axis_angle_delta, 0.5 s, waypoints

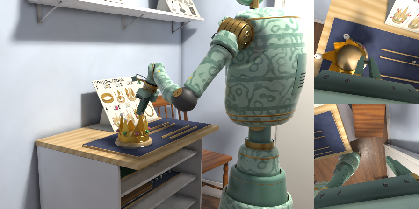R 351 -448 370, 0 0 -100, 0 -100 0, 110. L 481 249 148, 43 0 -90, 0 -100 0, 14. Base. Camera -399 1486 438, 53 -83 -17, -84 -54 0

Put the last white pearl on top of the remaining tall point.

right position: 0.0 0.0 0.0
left position: 0.0 0.0 0.2; rotation: 0.22 0.93 -0.29 0.1; gripper: 2.5
base: 0.0 0.0 0.0
